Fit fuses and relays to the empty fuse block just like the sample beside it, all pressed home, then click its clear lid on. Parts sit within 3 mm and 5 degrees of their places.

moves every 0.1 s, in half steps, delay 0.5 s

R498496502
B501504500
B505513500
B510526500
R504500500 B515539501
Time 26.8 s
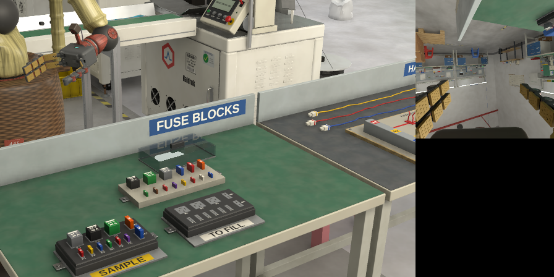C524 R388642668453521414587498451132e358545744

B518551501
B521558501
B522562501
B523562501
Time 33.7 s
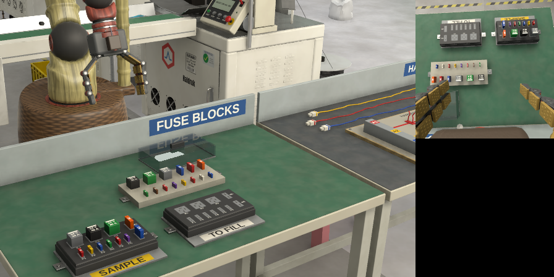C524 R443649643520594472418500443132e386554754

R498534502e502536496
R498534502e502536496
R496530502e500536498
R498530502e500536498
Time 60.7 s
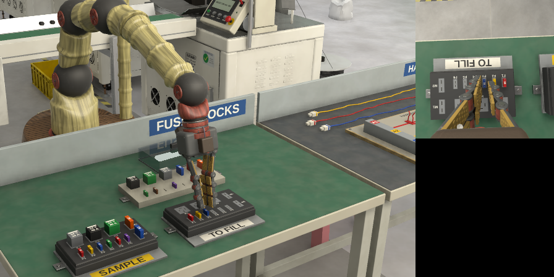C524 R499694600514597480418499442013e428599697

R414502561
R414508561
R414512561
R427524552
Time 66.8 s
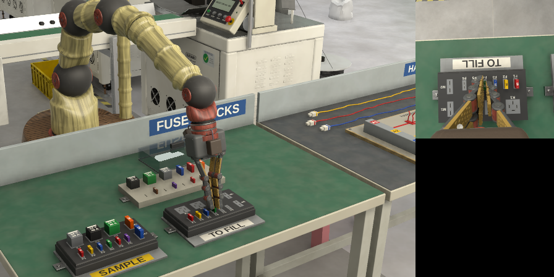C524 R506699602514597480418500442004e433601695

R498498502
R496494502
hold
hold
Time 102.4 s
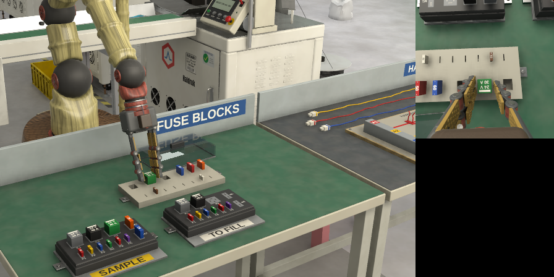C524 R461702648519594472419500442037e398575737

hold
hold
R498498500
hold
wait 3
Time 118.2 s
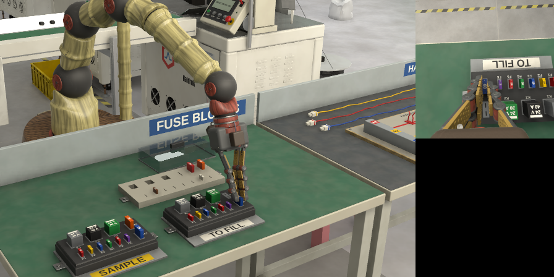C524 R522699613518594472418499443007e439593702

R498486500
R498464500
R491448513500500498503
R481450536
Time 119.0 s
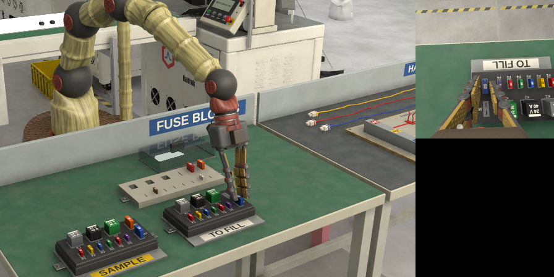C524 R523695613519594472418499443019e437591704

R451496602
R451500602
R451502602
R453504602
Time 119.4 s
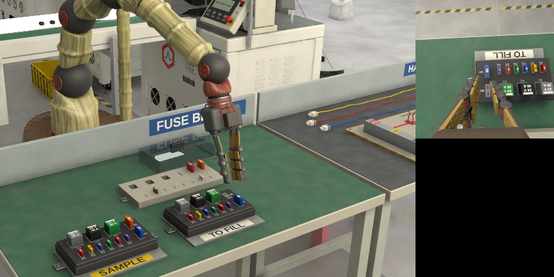C524 R517689627520594472418500443022e429582715

R453510600
R453516598
R461530585
R475542558
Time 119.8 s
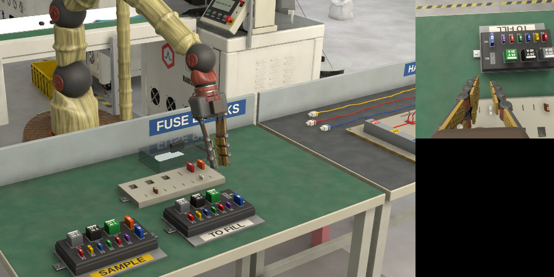C524 R508689647520594471418500443022e418576728

R485550529
R495546510
R498530502
hold
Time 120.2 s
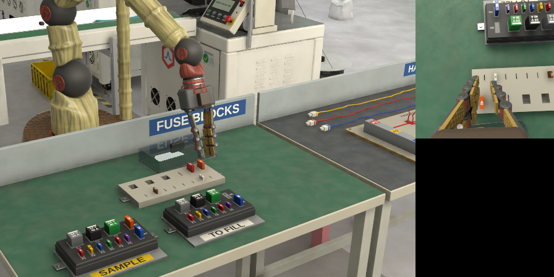C524 R499691667520594471418500442022e408573739

R496498502
hold
hold
R498498500500500498477
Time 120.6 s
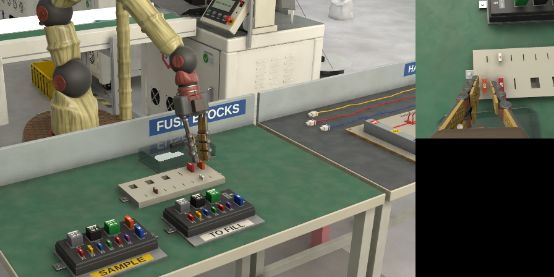C524 R497701673519594472418500443022e410575738

hold
hold
R498496502
hold
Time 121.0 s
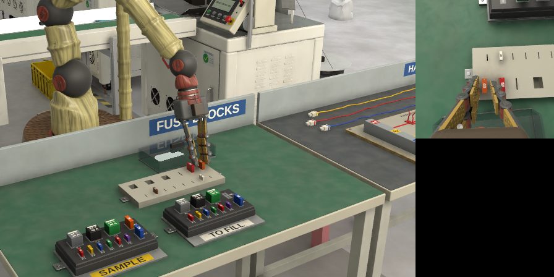C524 R496702673519594472418500442023e410575738

hold
hold
hold
hold
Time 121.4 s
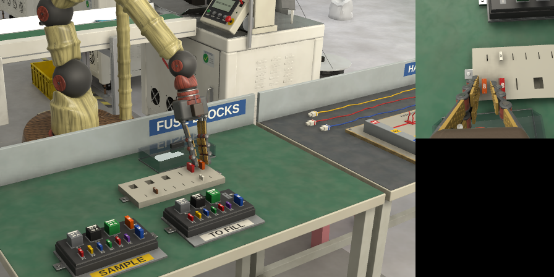C524 R496702673520594472418500443022e410575738

hold
hold
hold
hold
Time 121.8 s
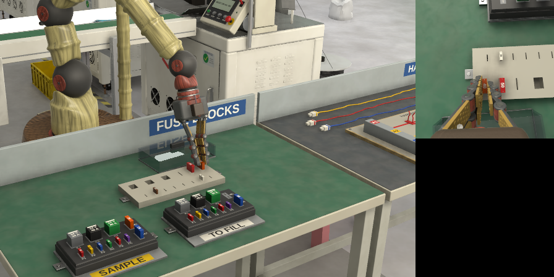C524 R496702673520594472418500443008e410575738

hold
R498478502
R498458500
R501436492
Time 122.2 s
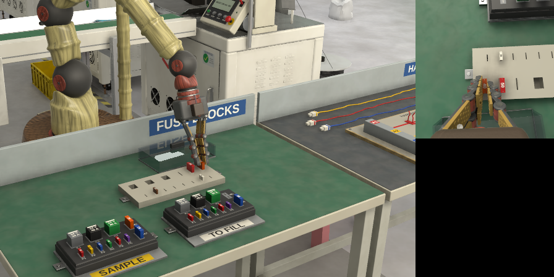C524 R496702673520594472418500442008e410575738

R506430478
R519436447
R531450418500500502500
R539470397
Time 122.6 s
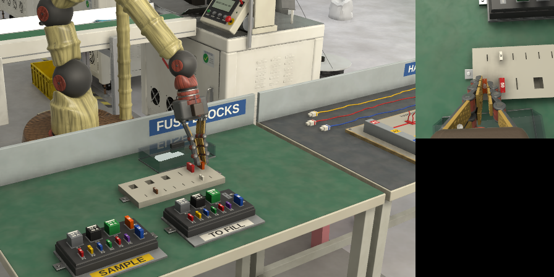C524 R496700673520594472418500442007e408574739

R541482391
R539490393
R539494393496500498500
R539502393
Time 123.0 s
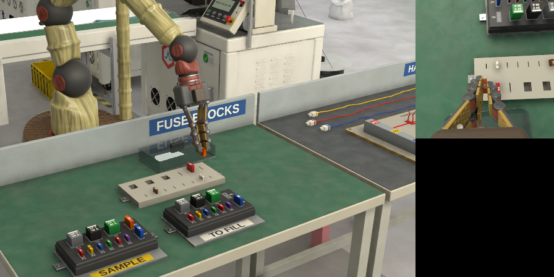C524 R499688666520594472418500442007e410572736

R539512399
R527528422
R516538451
R506534480
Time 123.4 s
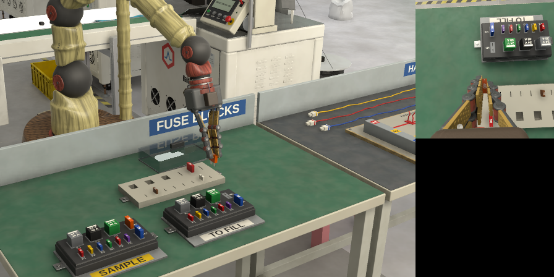C524 R507685644519595473418500442007e421576723

R500520496
R498506502
R498502502
hold
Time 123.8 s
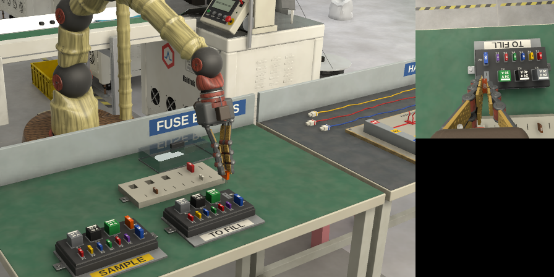C524 R514690625519594473418500442007e430584712

hold
hold
hold
R498502502
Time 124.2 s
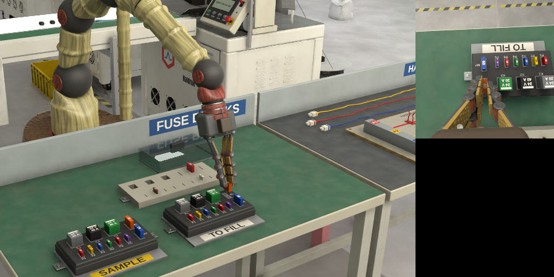C524 R515694624519594472418500442007e431585711

R498508504
R498514502
R498514502
R498518502
R498522502
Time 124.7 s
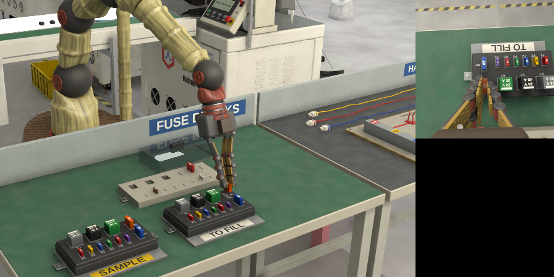C524 R515695624519594472418500442007e431585710

R498526502
R498532500
R498536500502500502500
R498538502
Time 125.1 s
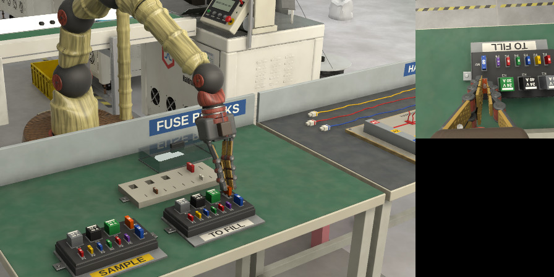C524 R515697624520594471418499442007e432586710

R498540502
R498538502
R498518502
R498500502
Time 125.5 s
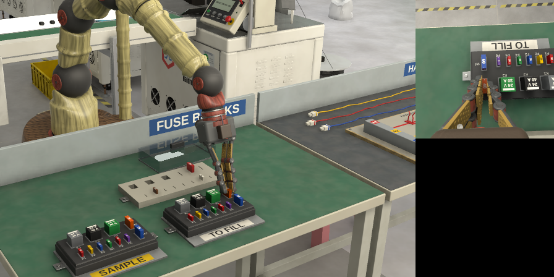C524 R515699624520594471418499442007e433587709

R498496502
hold
hold
R498496502500500500512
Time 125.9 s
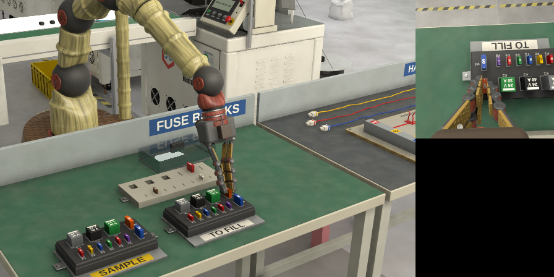C524 R515699624519594471418499442007e433587709

hold
hold
hold
hold
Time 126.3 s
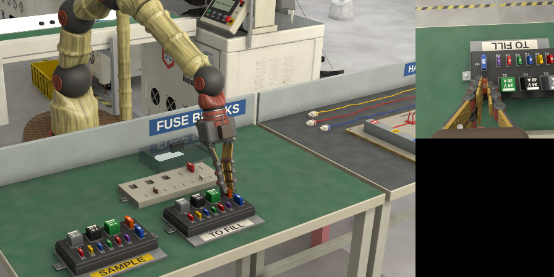C524 R515699624519594472418499442007e432587709

hold
R498482502
R498462502
R496446506500494500510
R489448515500484500500
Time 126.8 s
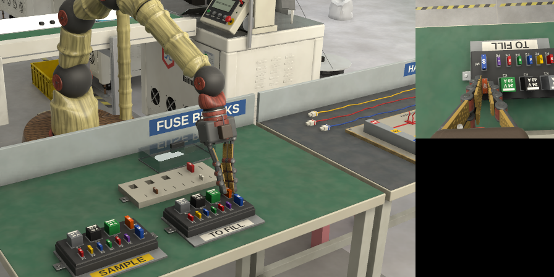C524 R515699624519594472418499442018e432587710

R479460532500472500500
R472470550500464500500
R465480561502460502500
R460486567502460502500
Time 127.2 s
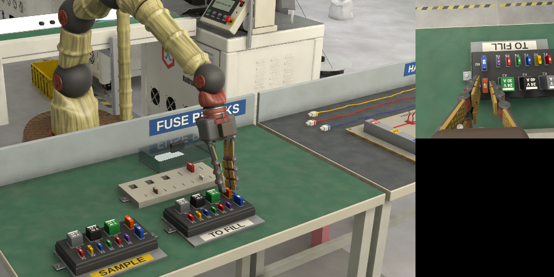C524 R515694624519594471418499442019e431584711

R460490567502460502500
R460492567502458502500
R462494567502458502500
R462496567502458502500
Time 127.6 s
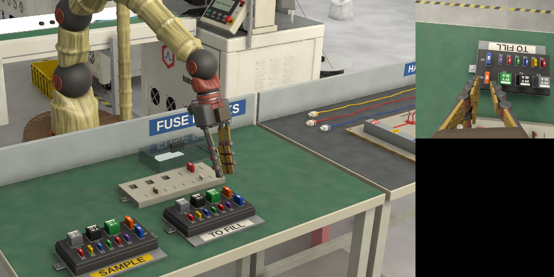C524 R511687631524594476432498427029e423579717

R462496569502458502500
R460496569502458504500
R460498567502460504500
R460498567502460502500
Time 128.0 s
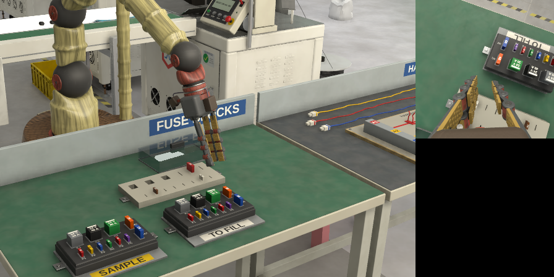C524 R504685645528594483455498411029e415574725

R460498567502458502500
R460498567502458502500
R462500569502458502500
R462502567502458502500
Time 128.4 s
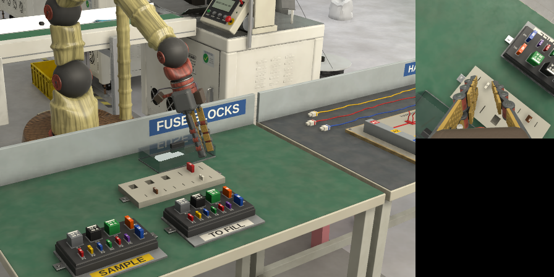C524 R497685658530595492482498402029e408571731

R460502567502458502500
R460502567502460502500
R460504567502460502500
R460508567500458502500
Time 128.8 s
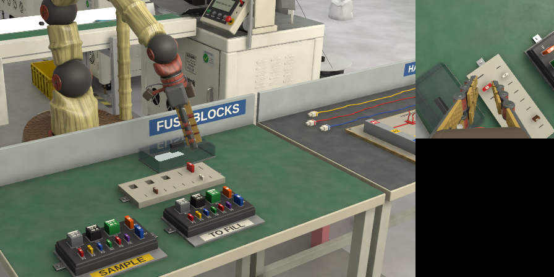C524 R489685671530595501511498401029e401570738

R465516557502462502500
R474522542502468502500
R486520523502478502500
R493510509
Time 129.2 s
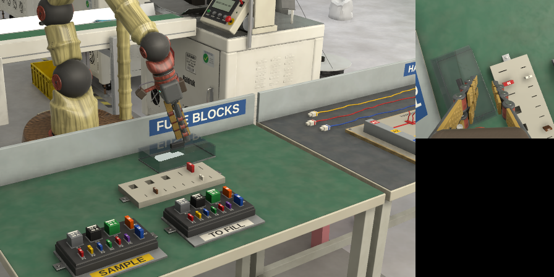C524 R482686685527596510539499408029e396569744

hold
hold
R502508498500500500493
R508518495
